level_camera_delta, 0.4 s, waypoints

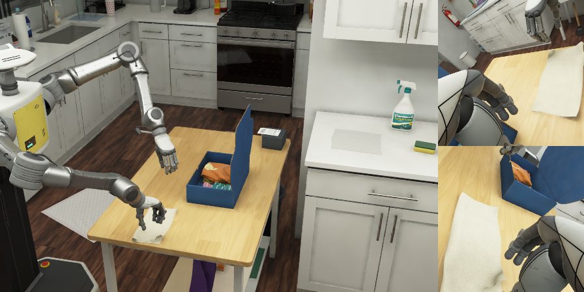R -271 1153 1623, 1 100 0, 64 0 77, 48, tips 13 19 134, 25 83 135, 7 83 135, -11 83 132. L -237 1090 1945, 2 100 -2, -55 3 83, 43, tips 14 -21 134, 25 -80 135, 6 -80 135, -11 -81 131. Base. Camera 1245, 0 45 89, 100 0 0

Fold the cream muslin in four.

R482532506497446503499t500501499r500499500 L469483571502530502501t499501501i500500500m500500500r500500500 B500500500
